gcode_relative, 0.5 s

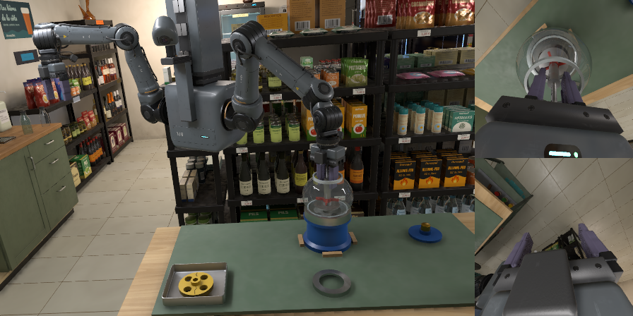R 429 -345 509, 0 0 -100, 0 -100 0, 94. L 211 621 226, 0 0 -100, 28 96 0, 32. Base. Camera 1256 967 716, -79 -51 -34, -52 85 -7

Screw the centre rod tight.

T2 G91 G1 X0.1 Y-0.1 Z-0.3 A0.0 B-0.1 C5.9 S8.5
